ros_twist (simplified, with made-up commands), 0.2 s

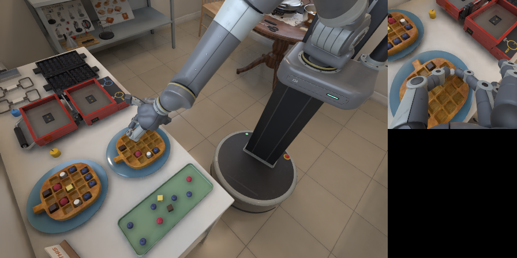R 600 -425 68, 36 -58 -73, -83 -56 3, 9, tips 0 -17 176, 30 108 169, 0 15 178, -30 109 169. Camera 823 -2 635, -51 -34 -79, -60 80 5

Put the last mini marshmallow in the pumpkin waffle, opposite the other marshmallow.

twist: {linear: {x: -0.002, y: 0.002, z: -0.048}, angular: {x: 0.00, y: 0.00, z: 0.00}}
gripper: {position: 0.000}
thumb: {thumb_x: 0.000, thumb_y: 0.000, thumb_z: 0.000}
index: {index_x: 0.000, index_y: 0.000, index_z: 0.000}
middle: {middle_x: 0.000, middle_y: 0.000, middle_z: 0.000}
ring: {ring_x: 0.000, ring_y: 0.000, ring_z: 0.000}
